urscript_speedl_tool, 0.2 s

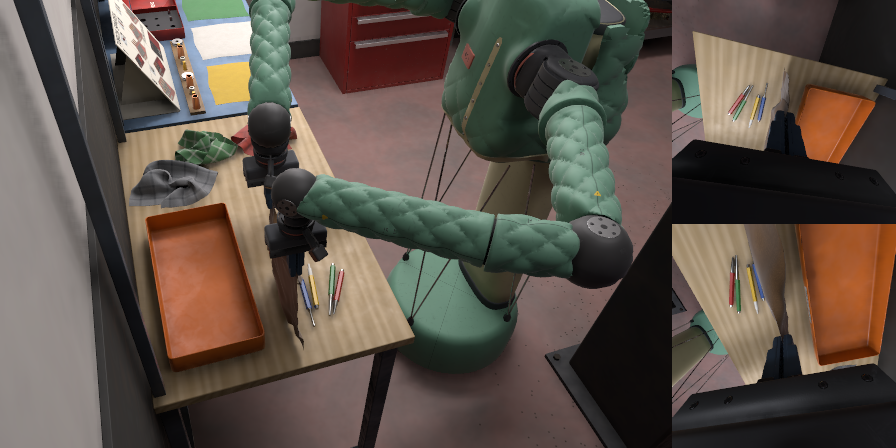R -95 906 939, 0 100 0, -95 0 -31, 2. L -34 914 754, -1 100 0, -95 -1 -31, 2. Base. Camera 2011, 4 72 70, 100 -5 0

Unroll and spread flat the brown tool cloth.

speedl(in_tool([-0.047, -0.024, -0.032, 0.00, 0.00, 0.00]), a=5) # right
rq_move(252) # right
speedl(in_tool([-0.045, -0.019, -0.029, 0.00, 0.00, 0.00]), a=5) # left
rq_move(254) # left
set_base([0.000, 0.000, 0.00])
